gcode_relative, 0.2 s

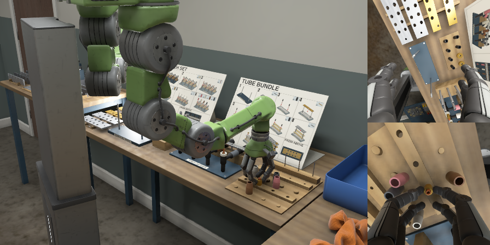R 508 -102 885, 0 0 -100, -99 15 0, 16, tips 19 -16 146, 18 16 146, -18 15 146, -18 -16 146. L 301 588 1068, 0 0 -100, 100 -9 0, 126, tips 18 74 147, 18 -74 147, -18 -74 147, -18 74 147. Base. Camera -263 -995 1529, 44 82 -35, 88 -48 0

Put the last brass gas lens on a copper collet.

T1 G91 G1 X0.0 Y0.0 Z0.0 A0.0 B0.0 C0.0 S11.5
T1 M100 (thumb) 0.0 -2.0 0.7
T1 M100 (index) 0.0 2.8 0.6
